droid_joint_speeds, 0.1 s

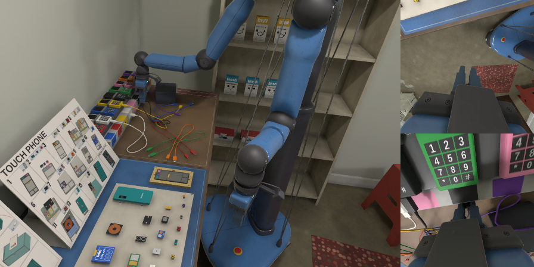R joints 28 18 70 0 -88 -6, 492 -437 43, 1 0 -100, -39 -92 0, 15. L joints 46 0 107 0 -106 -92, 325 468 112, 0 0 -100, -72 -70 0, 13. Torso joints 831. Base. Camera 649 984 792, -27 -79 -55, -96 28 8

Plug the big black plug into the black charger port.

[0.00, 0.01, -0.03, 0.00, 0.01, 0.00, 0.68, -0.01, 0.00, -0.01, 0.00, 0.00, 0.01, 0.86, 0.000, -0.003, 0.001, 0.00]
